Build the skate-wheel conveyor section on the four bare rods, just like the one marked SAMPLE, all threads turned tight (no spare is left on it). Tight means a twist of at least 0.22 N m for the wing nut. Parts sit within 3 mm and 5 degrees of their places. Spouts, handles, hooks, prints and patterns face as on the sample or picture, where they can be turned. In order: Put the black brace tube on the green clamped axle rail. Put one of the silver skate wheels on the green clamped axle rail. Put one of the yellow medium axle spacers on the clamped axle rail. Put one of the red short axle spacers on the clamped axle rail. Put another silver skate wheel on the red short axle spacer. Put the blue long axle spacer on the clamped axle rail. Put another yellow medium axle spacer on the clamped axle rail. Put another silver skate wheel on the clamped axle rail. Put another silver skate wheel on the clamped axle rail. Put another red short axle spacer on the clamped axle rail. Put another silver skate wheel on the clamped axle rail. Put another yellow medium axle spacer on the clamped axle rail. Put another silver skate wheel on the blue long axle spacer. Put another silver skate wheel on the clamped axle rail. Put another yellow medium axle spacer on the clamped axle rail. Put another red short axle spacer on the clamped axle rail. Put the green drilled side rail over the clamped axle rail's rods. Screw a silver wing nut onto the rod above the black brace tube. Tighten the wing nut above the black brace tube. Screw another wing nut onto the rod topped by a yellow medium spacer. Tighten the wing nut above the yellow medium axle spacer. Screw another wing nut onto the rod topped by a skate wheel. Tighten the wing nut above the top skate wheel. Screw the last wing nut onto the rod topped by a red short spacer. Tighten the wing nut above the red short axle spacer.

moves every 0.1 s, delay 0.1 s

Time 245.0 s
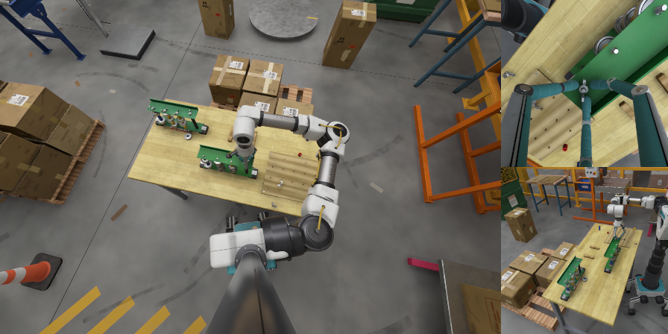C569 R491716343500600500504500600023t500482699i515508700m486512700e578657344

R499499497500572500500
R499499497500572500500m497493500e504499499
R499499496500572500500m496492500
R499499496500572500500m495491500
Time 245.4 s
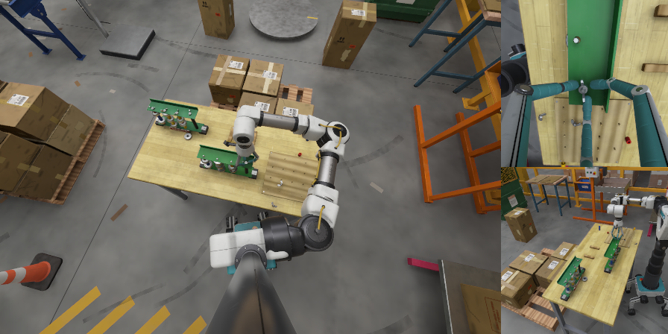C569 R491716343500600500572500569022t500482699i515508700m488513699e578658344

R498499496500572500500m494490500
R497499495500572501500m493489500
R496499496500572501500i501502500m488485500
R496499497500569501500t500502500m485483501
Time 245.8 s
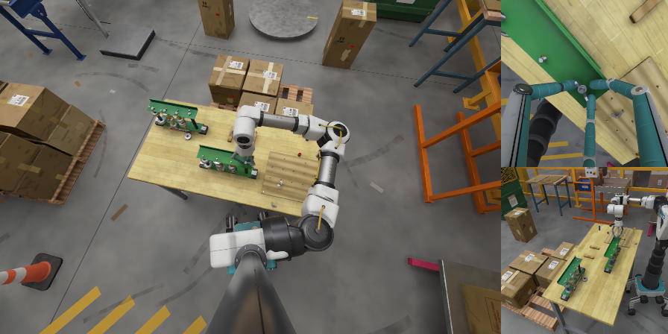C569 R491716343500600500600500499023t500481700i515508700m494517698e577657344

R495499497500551500500t500503500m484482501e501498500
R495499498500531500500m482481501
Rt500505499m480481501
Rt500506499m477480501
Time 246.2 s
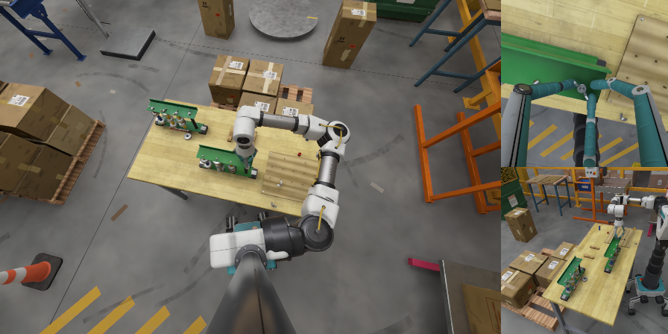C569 R491715343500600500587500450024t500479700i515509699m496516698e576657345

Rm475478501
Rt500507498m474477501
R494499500500505500500t500507499i498499500m483482502
R493499500500523500500t500508498i494496498m495485500
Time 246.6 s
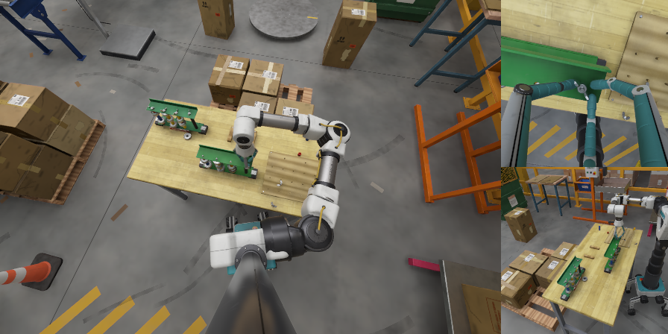C569 R490715343500600500585500448024t500480700i515509699m495517698e576656345

R492499500500544500500t500516494i483490493m508479494
R493499501500561500500t500526490i473484487m518473488
R495498502501566500500t500521493i481489492m510473492
R497499503501551500500t500519494i481491493m502475495
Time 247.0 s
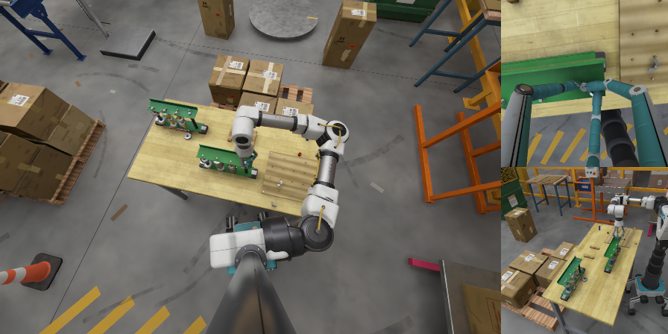C569 R490715342500600499557499418020t500484699i511503697m513517692e576656345

R499499504501531500500t500516495i482494495m493479500
Rt500513496i485496496m488481501
Rt500510497i488498498m484483503
R501499503500504501500t500507498i491500499m480485504
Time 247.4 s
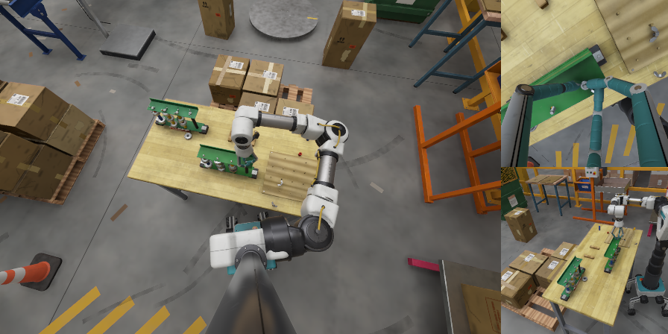C569 R490715342501600500527500404023t500484699i514502697m517517692e577656346

Rt500505499i493502500m478486506
Rt500504499i495503500m476487506
R502500504501505500500t500503499i497504501m475488507
R503500504501517500500t500502499i498504501m474488507
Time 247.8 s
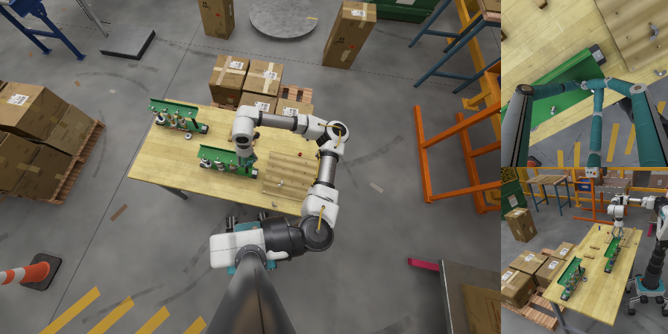C569 R490715342500600499526499403023t500484699i514502697m516517692e578657346

R505500505501532500500m474489507
R506500505501544500500i499504501m474489507
R506500505501548500500
R506500504501538500500m475488507
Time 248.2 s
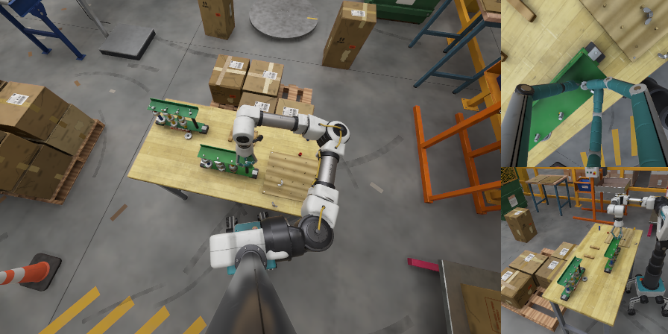C569 R491715343500600499497499400023t500483699i513503698m515517692e579657345

Rt500504499i498503501
Ri497502501m478486507
Rm476487507
Ri496503501m475487507
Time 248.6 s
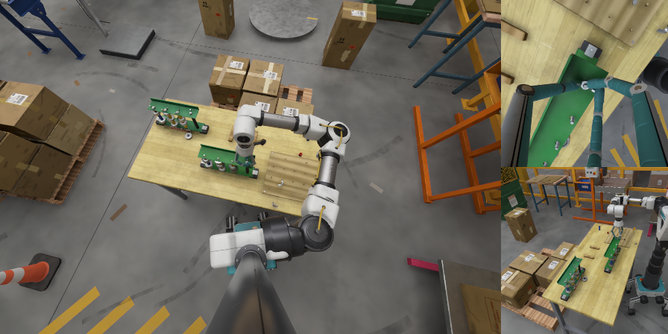C569 R492715343499600500473500404024t500484699i514503698m517518691e581657345

Rt500502499i497503501m474488507
R506500501500500499500i497504501m476491507
R503500500500482499500t500501499i499504501m474492507
R500500499501465500500t500498500i501506502m471494508
R499497499501465500500t500497500i503506502m470495508
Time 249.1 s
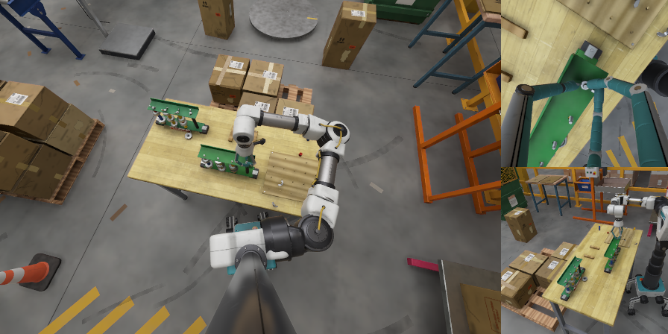C569 R492715343500600499482499402023t500483699i513503698m514518692e580657345

R498493500i505506502m470495508
R498487501501490500500t500498500i502502500m469495508
R498481502m467495508
R498482501m466494507
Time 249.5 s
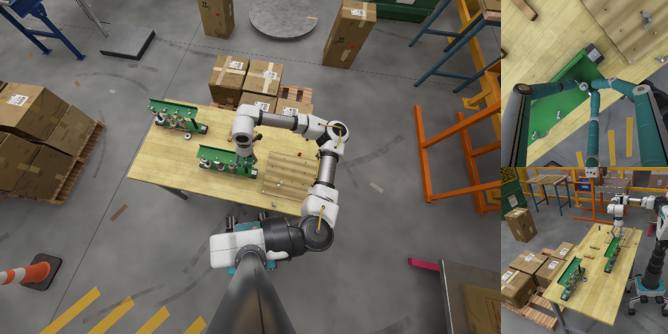C569 R490713342500600499508499400027t500479700i517510700m502519695e576656345

Rm480492502
Rt500501500m503497499
Rm511498498
hold
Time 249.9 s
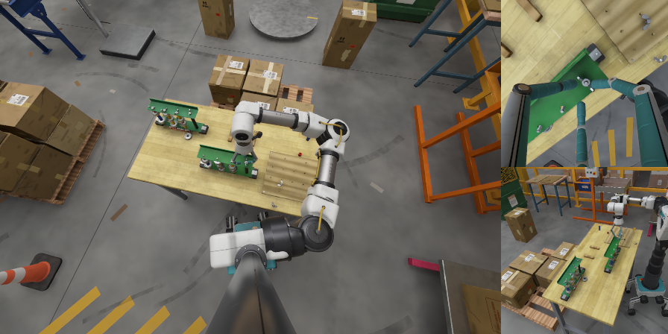C569 R490709343500600500508500400031t500480700i517509699m475510701e576654345

hold
R500499499500481500500t500502500i498499500m503500500e505497498
R500500499500462500500t500504499i496498499m504499499
R501500499500446500500t500509497i490494496m511495496
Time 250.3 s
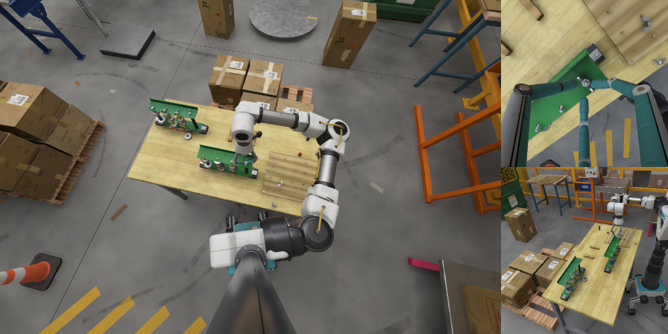C569 R490709343500600500511500401026t500481700i516509699m483509699e577654345

R501500498500440500500t500501500i500500501m501500500
R501500498500438500500t500497501i503502501
R501500498501438500500i505503502
R500500499501437500500
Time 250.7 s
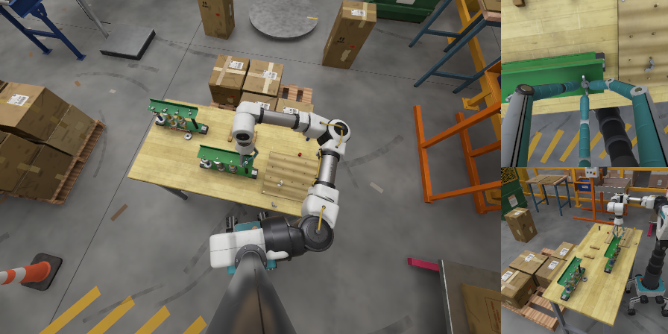C569 R491710343500600500565500424018t500484699i513508699m487508699e577655345

R500500499501440500500
R500504499500456500500
R500509499500474500500
R499512499
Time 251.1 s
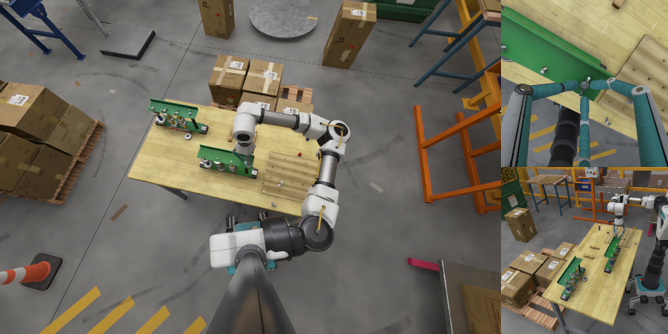C569 R491711343500600500598500480022t500483699i515508699m485509699e578656345

R499512499
R499509498
R499507498500503499500
R499503498500518500500
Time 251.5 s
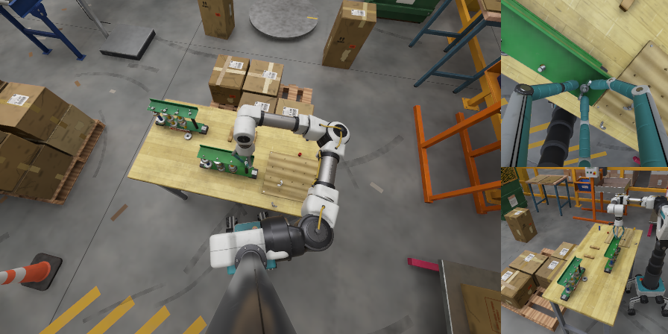C569 R491715343500600500599500486022t500483699i515508699m485509699e578658344

R499501499500535500500
R499500499500548500500
R499499499500555500500m500499500
R499499499500557500500
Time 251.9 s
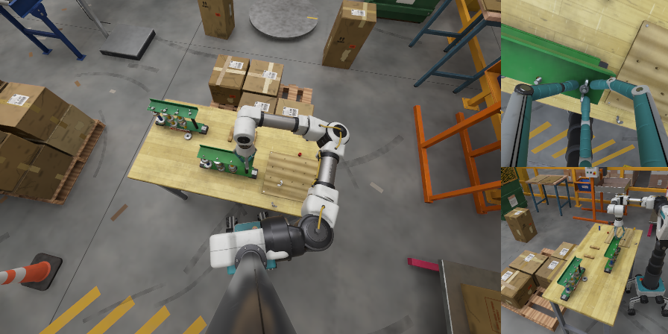C569 R491716343500600500588500453022t500483699i515508699m486511699e578658344

R498499499500556500500m498496500
R497499499500541500500m497494500
R497499499500524500500
Rm495492501
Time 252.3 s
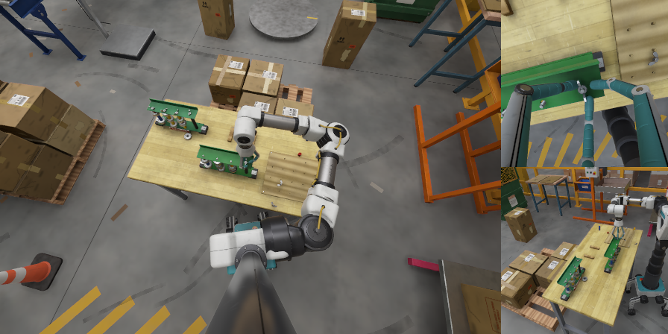C569 R491716343500600500551500414023t500482699i515508699m490516699e577659345

hold
Rt500501500m491487501
Rm490486500
R496499501501503500500i498499500m494487500
R495499501501518500500t500506498i494496498m502487498e501497500
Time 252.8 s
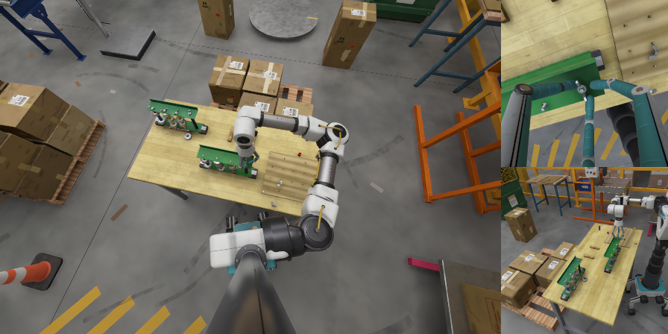C569 R491716343500600499547499412023t500481700i515508699m491516699e577659345

R494499502501535500500t500515495i483490493m513481493e502497500
R494499502500549500500t500524491i474485487m522475487e501497500
R496498502500553500500t500520492i481489491m516475489
R497498502500541500500t500519493i481490492m512475491
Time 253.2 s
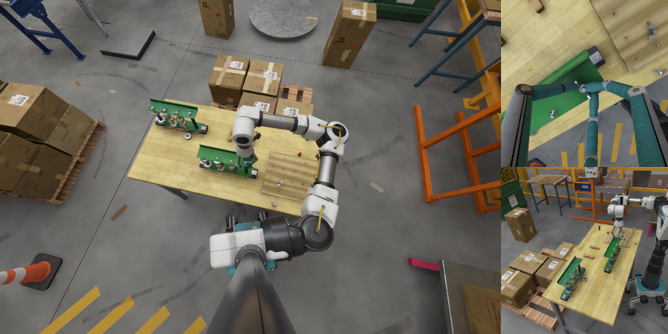C569 R490715343500600500515500401016t500485698i509503696m504518696e577658345

Rt500517494i482493494m500479497
Rt500515495i483495495m493481500
R502499502t500513496i485497496m489482501
Rt500510497i487499498m485484503
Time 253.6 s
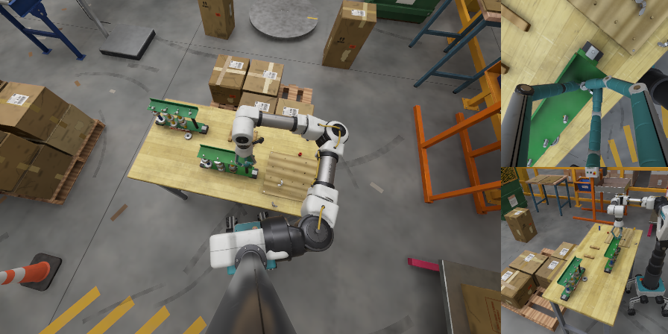C569 R490715343500600500488500401021t500484699i513501697m516515692e577657345

Rt500508498i490501499m483486504
R503499502501505500500t500506499i493502500m480487505
R504499502501520500500t500504499i495503500m478488505
R506499503500537500500t500503499i496504501m477489506
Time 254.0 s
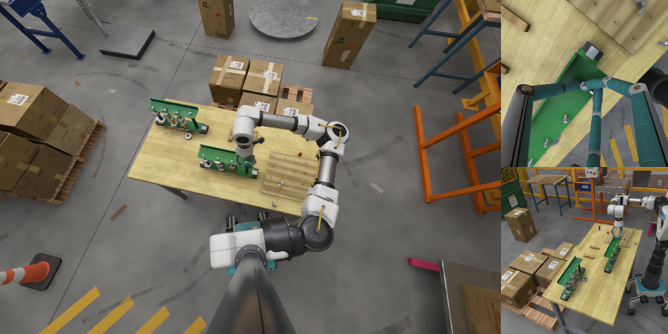C569 R491715343500600500488500401021t500485699i513501697m515516692e578657345

R507499503500551500500t500502499i497505501m475489506
R509500502500556499500t500501499i496506501m472490508
R508500501500544499500i497506501
Rt500499500m469490510
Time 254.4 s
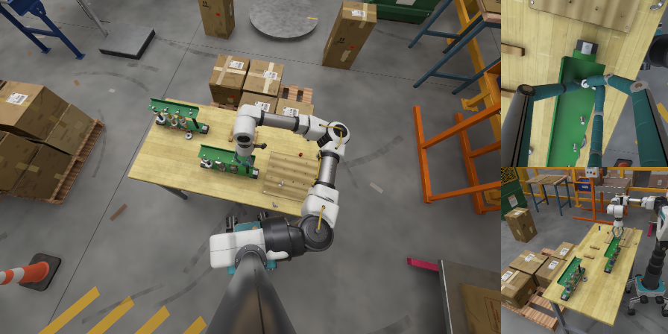C569 R491715343499600500444499417028t500485699i519499698m520517688e581658344

R512500497
Rt500501499i489508501m476489508
Rt500501499i484503499m502496499
Rt500504498i479500496m510494496
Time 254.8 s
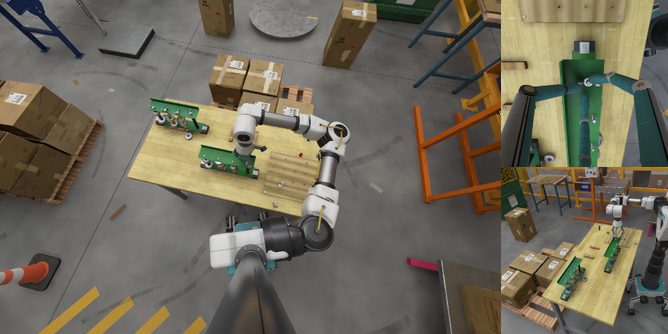C569 R492714344499600500432499427017t500489698i522501698m490506699e582658343

R512501491500505499500
R513501489500519499500t500503498i480500497m504498498
R513501487500535499500t500502499i482501498m498501501
R514501486500548499500t500500499i483502498m496502502
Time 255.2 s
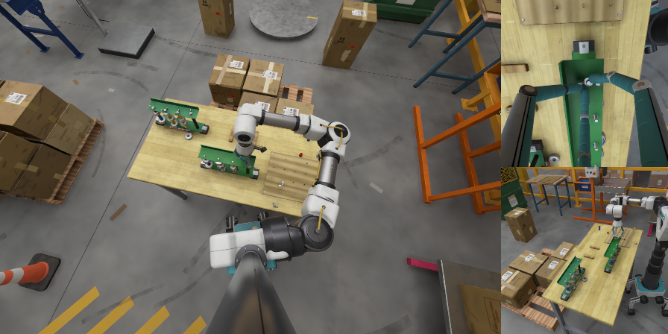C569 R492714344499600500426499433011t500489698i524500698m499501695e582658343

R514501485499552499500i482504499m496502502
R514501482499541499500t500497500i482507499m496502501
Rm497501501
R512501478499512498500t500493501i480510500m497501501
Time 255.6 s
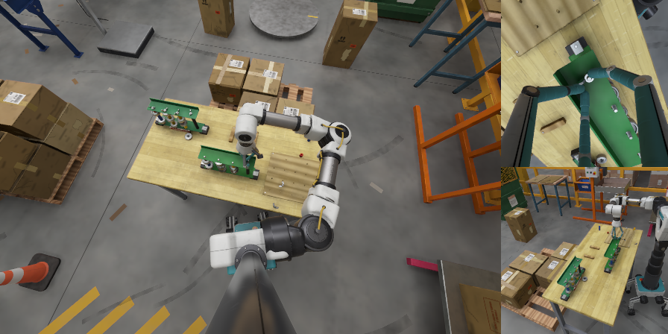C569 R493714344498600501405499470016t500494697i530495698m495504697e583658340

hold
Ri480509500m498500501
Rt500488503
R508499478498498498500i482505499m499500500
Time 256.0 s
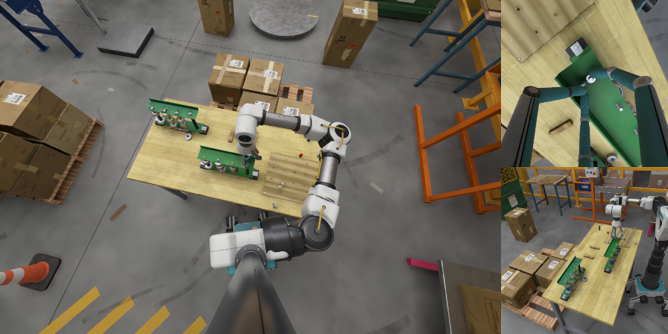C569 R492715344499600502402499480016t500498696i531498700m491506698e582657340

R504499487498483498500t500487503i483506498m497501500
R500498497498469498500t500484504i486507499m494503501
R500495499498469499500t500483504i488508499m493504501
R502492500499480499500t500484504
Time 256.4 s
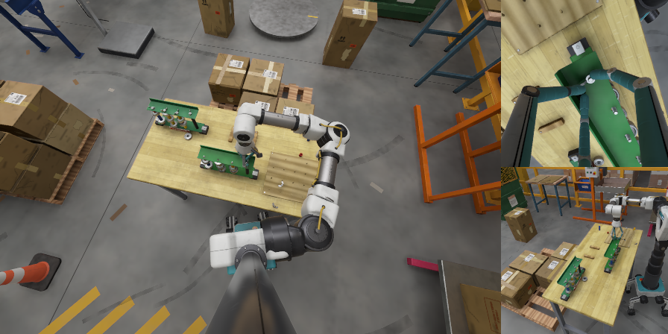C569 R491715345499600500408500462020t500494696i528500700m487507699e580658342

R504486497t500483503i488507499e501490500
R505481493t500481504i487508499e501483500
R505483491t500479504i485509498e504482499
Rt500495501
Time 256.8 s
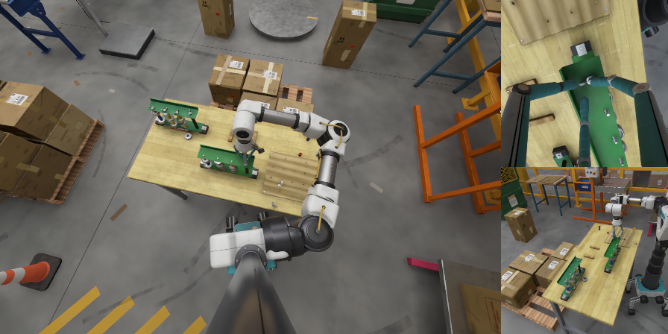C569 R491712346500600500413500451027t500480699i519506699m484510700e579656344

Rt500505499i501501500
Rt500507499i504499501
Ri504498501
Rt500502500
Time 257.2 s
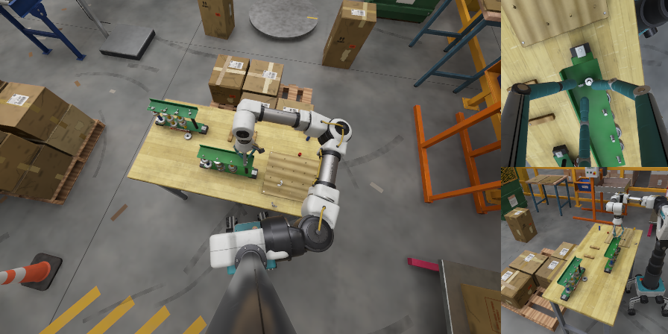C569 R491710345500600500413500451027t500479700i516510699m483510700e578653345

hold
hold
R499499498500478500500t500502499i498499499m502499499
R499499497500457500500t500507498i491495497m509495497
R499499496501438500500t500502499i497499499m503498499
